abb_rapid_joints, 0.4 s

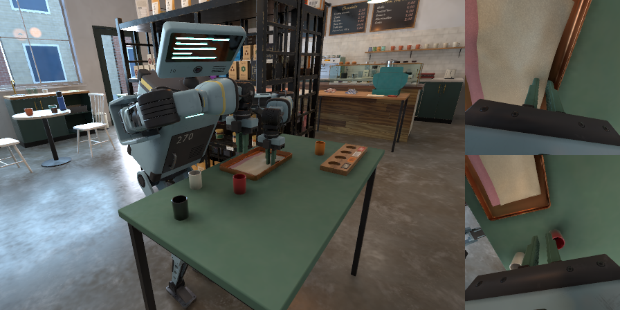R joints 134 21 -89 107 104 -92 -5, 431 -43 141, 0 -1 -100, 100 2 0, 15. L joints 121 42 -95 119 89 -86 -12, 435 160 24, 0 1 -100, 100 0 0, 15. Torso joints 371. Base. Camera 958 -732 437, -60 72 -34, 77 63 -3
T_ROB_R: MoveAbsJ [134.0,21.5,-89.0,107.3,104.4,-92.4,-5.2], vmax, fine, tool0;
T_ROB_R: g_MoveTo 14.9;
T_ROB_L: MoveAbsJ [120.9,41.7,-95.1,119.1,88.6,-86.2,-12.3], vmax, fine, tool0;
T_ROB_L: g_MoveTo 15.1;
Set_torso [371.0];
Set_base [0.0,0.0,0.0];

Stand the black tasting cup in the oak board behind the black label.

T_ROB_R: g_MoveTo 32.9;
T_ROB_L: MoveAbsJ [123.6,41.6,-92.5,118.7,92.5,-89.1,-12.8], vmax, fine, tool0;
T_ROB_L: g_MoveTo 33.1;
